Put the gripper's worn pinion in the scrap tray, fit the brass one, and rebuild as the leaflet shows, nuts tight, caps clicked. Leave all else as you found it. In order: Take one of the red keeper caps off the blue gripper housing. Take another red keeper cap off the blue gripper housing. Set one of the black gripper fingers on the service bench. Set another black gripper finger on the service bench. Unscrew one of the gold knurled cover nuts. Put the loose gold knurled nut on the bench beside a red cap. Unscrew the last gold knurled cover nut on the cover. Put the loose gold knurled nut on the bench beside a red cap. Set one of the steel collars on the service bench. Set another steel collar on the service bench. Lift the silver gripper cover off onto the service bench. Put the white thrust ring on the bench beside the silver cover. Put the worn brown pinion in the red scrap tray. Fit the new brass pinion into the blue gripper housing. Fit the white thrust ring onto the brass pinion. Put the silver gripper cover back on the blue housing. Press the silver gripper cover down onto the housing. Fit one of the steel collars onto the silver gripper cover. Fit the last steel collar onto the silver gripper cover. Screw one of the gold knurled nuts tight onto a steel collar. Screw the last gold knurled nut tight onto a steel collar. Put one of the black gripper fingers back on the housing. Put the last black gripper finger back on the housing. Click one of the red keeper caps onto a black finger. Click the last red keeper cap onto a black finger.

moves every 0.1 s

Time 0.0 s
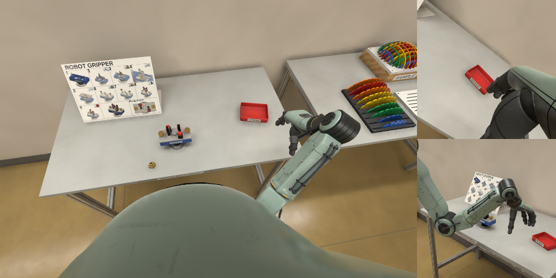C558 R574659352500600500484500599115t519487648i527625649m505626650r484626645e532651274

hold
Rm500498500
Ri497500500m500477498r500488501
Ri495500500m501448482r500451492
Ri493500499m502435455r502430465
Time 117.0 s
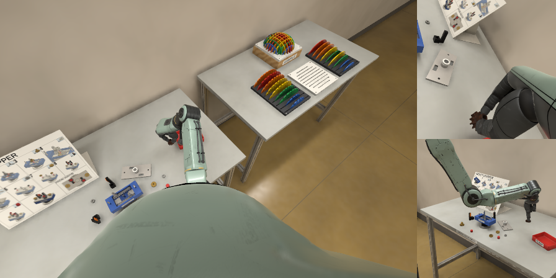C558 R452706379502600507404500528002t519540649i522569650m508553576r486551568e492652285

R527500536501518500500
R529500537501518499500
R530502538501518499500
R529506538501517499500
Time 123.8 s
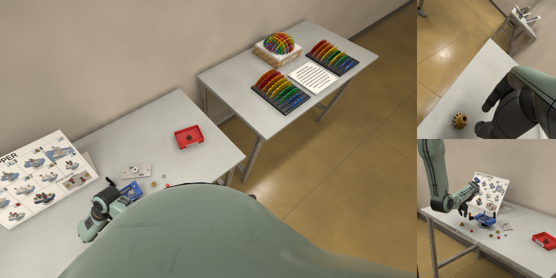C558 R391724274495600507420501440009t520536649i521577651m508552589r486548580e488661248

hold
R503508496
R506517492
R506523491
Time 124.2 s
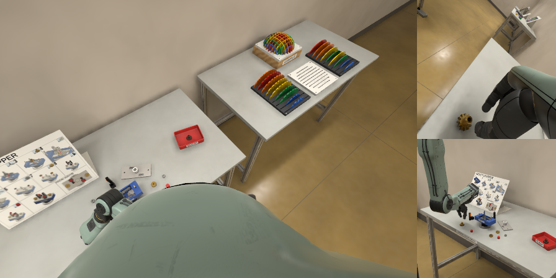C558 R392727272495600507420500440009t520536649i521577651m508552589r486548580e490662247

R504525494500501500500
R503521497
R501513499
R500506500
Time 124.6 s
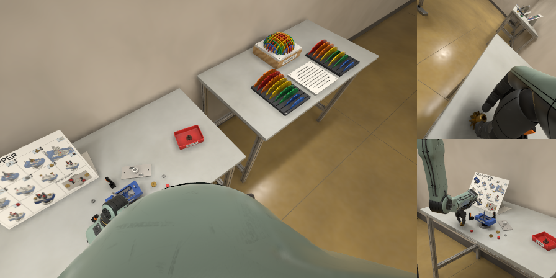C558 R393736270495600507419500441009t520536649i521577651m508552589r486548580e490662246

hold
hold
hold
Rt500504500i500495500
Rt500505500i500494500
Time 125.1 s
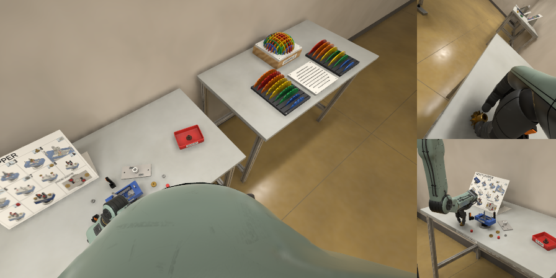C558 R393737270495600507419500441008t520537649i521576651m508552589r486548580e490662246

Rt500505500i501493500
Rt500505500i501493500
Rt500502499i501496499
Rt501506498i501493497m500500498r500501498
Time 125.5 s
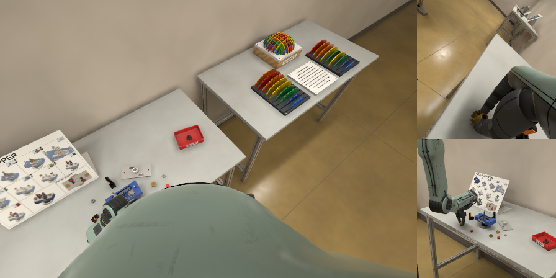C558 R393737270495600507419500441003t520540649i522571651m508552589r486548580e490662247

Rt501510497i501491496m500500496r500500496
hold
Rm500500496r500500496
Rm500500496r500500497
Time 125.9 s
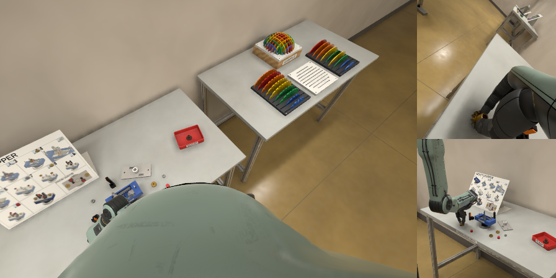C558 R393737270495600507419500441002t520540649i521570650m508552585r486548575e490662246

R500495500i502491497r500500497
R500487500m500500496r500501497
R500476501
R500464502500499500500m500500496r500501497
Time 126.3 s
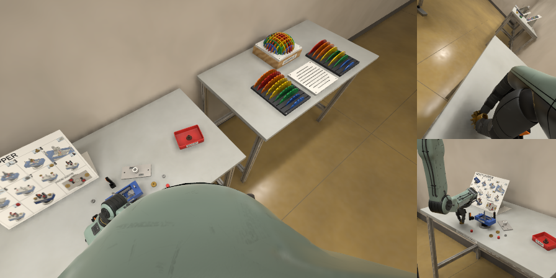C558 R393731270495600507419500441002t520540649i522570650m508553580r486549572e491662246

R501456506500497500500
R502453512500496500500m500501497r500501497
R504458522500495499500
R506468534499494499500
